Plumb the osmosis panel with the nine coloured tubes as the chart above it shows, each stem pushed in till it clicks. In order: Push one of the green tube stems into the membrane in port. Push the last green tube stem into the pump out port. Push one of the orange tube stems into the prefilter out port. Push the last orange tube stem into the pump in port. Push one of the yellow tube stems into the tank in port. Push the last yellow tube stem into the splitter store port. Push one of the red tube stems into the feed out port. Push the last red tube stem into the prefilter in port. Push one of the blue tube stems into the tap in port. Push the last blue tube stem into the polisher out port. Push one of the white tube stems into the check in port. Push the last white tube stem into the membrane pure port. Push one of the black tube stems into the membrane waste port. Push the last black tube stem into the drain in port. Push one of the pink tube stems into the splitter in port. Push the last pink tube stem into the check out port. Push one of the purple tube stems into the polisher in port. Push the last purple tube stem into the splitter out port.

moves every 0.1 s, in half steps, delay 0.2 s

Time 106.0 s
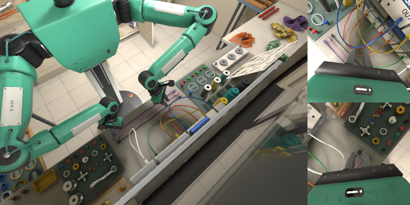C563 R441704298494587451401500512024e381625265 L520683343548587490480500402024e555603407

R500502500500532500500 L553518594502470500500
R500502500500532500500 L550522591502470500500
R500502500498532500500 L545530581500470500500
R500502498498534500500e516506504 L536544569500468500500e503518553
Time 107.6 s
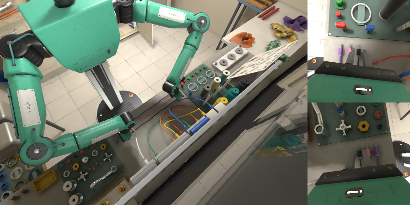C563 R442724296460586469439500579024e390639271 L546726379543586527553500415024e559626434

hold
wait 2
L496498499
R498498499 L496496499
hold
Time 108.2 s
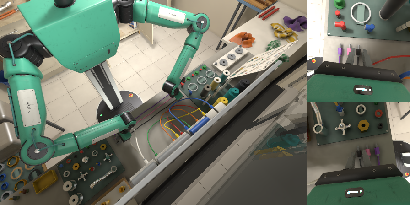C563 R442724296460586469439500579024e390640272 L547726379543586526552500415024e559626433

hold
L498498500
hold
R496508501 L498508499
R498524500 L499524496
R498532500 L499532494
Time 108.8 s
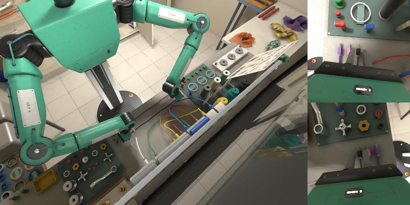C563 R442724295460587469439500579024e390640272 L546726379543586526552500415024e559626433

R500530500 L499530496
R499520502 L498520499
R497508503 L496508501
L496500501
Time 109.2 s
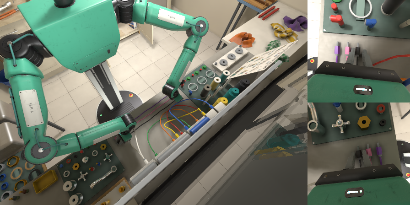C563 R442730295460586469439500579024e391643273 L546732378543586526552500415024e558629430

R498500500
hold
R498500500500500500476 L496500501500500502476
hold
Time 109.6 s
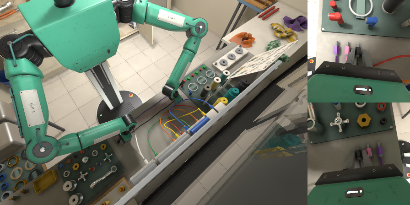C563 R442731296460586469439500579024e391643273 L546733378543586526552500415024e558630430

hold
hold
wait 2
R493482506 L493478506e505482503
R490464511 L488456511
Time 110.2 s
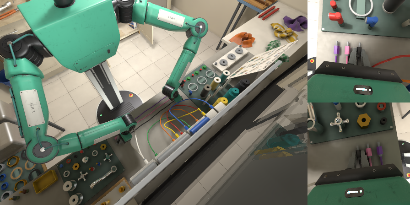C563 R442731296460586469438500579015e391643273 L546733378543586527552500415015e558630430

R487446516500498498500 L485436514500502500500
R486434520500494500500 L484426517500504500500
R490424519500488500500 L483420513500512500500
R496422517500480500500 L482420509500520498500
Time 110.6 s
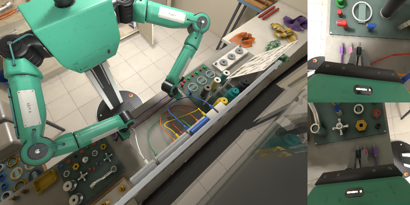C563 R440723298461587468437501578015e390640272 L544723380542587526551500414015e559625433

R501424518500472500500e519432487 L478424503501526498500
R503430520500466502500e531424490 L475430500502530500500
R508440515500462502500 L474440488500534500500
R509450504500462500500 L473450474500536500500
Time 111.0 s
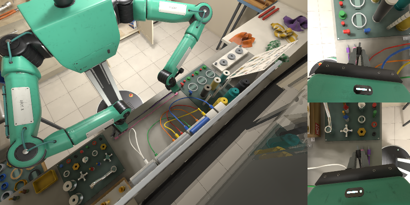C563 R440707302468587462425501566015e390630269 L540707381546587519537500407015e561617439

R513462486500464500500 L469462452500536498500
R516474473500464500500 L467472434500534498500e497484439
R520482466500462500500 L466480424500534500500e495484431
R522484464500462500500 L468482421500534500500
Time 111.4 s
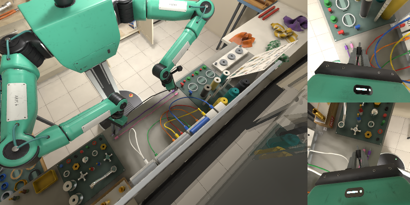C563 R443697302478587455410500543015e393619267 L534697374550586505512499401015e561612438

R522484466500462498500 L466484422500536500500
R522484466500462498500e469486491 L465484420500536500500
R520484466500464500500e467486490 L465484420500534500500
R520488464500464500500e469480491 L465486420500534500500
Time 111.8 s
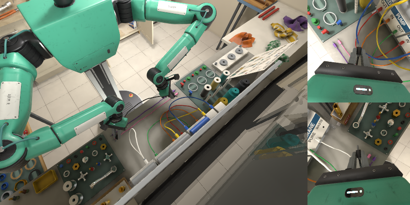C563 R448694294492587451401500516015e389612266 L528694357550586493486500401015e560609424

R523492461500462498500e469480493 L463494419498536500500
R525500461500464498500 L463502412498534500500
R525514461500464500500 L462516408500532500500
R529522458500466500500 L462526405500532500500e469512425
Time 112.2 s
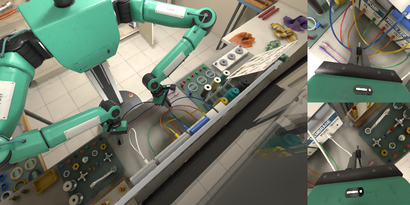C563 R453692286506587450401500489015e383608264 L520693339546586480461500408015e557607411

R528530456500466500500 L461534403498534500500e468514430
R528530456500466500500 L461534403498532500500
R528530456500466498500 L462534405498532500500
R528528456500468498500 L464534406498532500500
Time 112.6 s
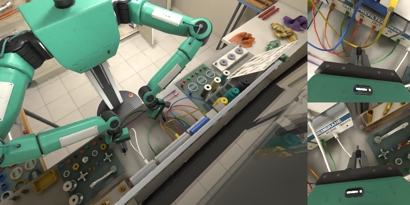C563 R459698276518587453407500464015e378608263 L513699318540586470440500420015e550609396

R529530458500472500500 L475536416500528500500
R529532460500476500500 L488536427500522500500
R530534464500482500500 L506534443498516500500
R529532466500488500500 L520532458498510500500
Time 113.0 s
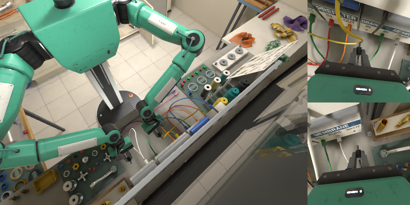C563 R466705266528587459417500444015e376609263 L506707299534586462425501434015e542614383

R524526473500494500500 L523526469498506500500
R518518481 L518520481
R508508492500498498500 L508510492
L502500500
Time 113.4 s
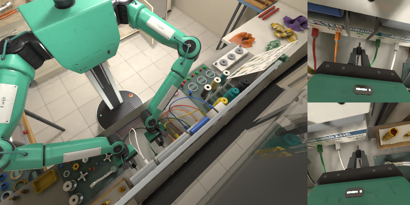C563 R471712259531587461422500438015e379613263 L510713289531586460420500440015e539619379

hold
hold
hold
hold
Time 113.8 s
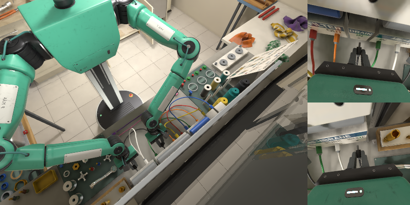C563 R472712258532586461422501437015e379614264 L510714289531586459420500440015e538620379

R501498504 L501498504
hold
R501498504 L501498504
hold
hold
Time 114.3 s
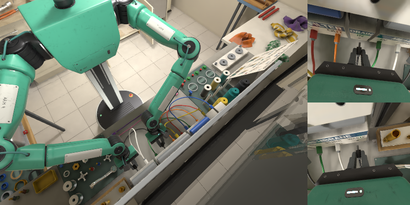C563 R472712258532586461422501437015e379614264 L510714289531586459420500440015e538620379

hold
R501494496500500502500 L504496501500502500500
R503492487e511488501 L510494499500504500500
R507492486 L512494497
R508496490 L509496494
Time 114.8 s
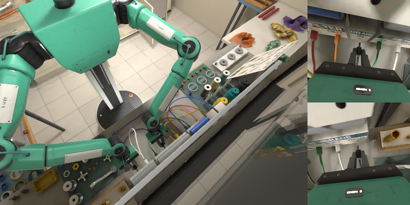C563 R473712257531587462422500437015e380614264 L511714289530586459420500440015e539620379

R508500492 L508498490
R510498489 L509496487
R506498492
L503498497500502500500
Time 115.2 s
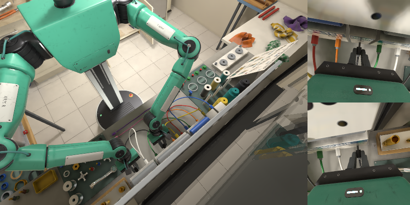C563 R474712254531587462422500437015e381612264 L513714287530586459419500441015e539619379

hold
hold
hold
R506498492 L506498492
R513498486 L513498484
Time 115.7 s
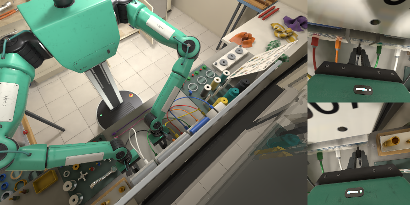C563 R475711254531587462422500437015e382612264 L514714286530586459419500441015e538619379

R518498481 L515498480
R519498479 L517498479
R517498479 L515498480
hold
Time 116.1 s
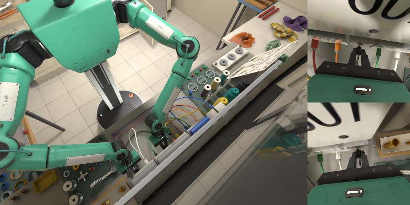C563 R476711253530587462422500437015e383612264 L515714285529587460419500441015e538619378

R508498492 L506498492
R503498497 L501498498
hold
R503496497 L501498498
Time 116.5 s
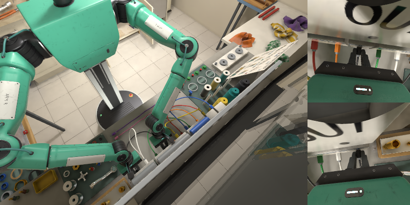C563 R476712252530588462422500437015e384612265 L516714284529587461419500441015e537619377

L501498498
hold
R503498497498500499510 L501498498498500499510
R503498497498500499509 L501498498498500499509
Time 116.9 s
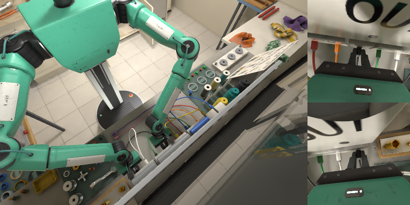C563 R476712252530588462422500437015e384612264 L516714284529587460419500441015e538619377

hold
R500498502500498498500
hold
hold
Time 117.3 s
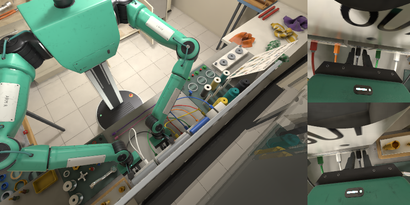C563 R477711251530587462422500438024e384612264 L516714283530586460419500441024e537619377

hold
R494482510 L495482512
R488462517 L486462520
R478440528 L481440530
R471426534 L472428538
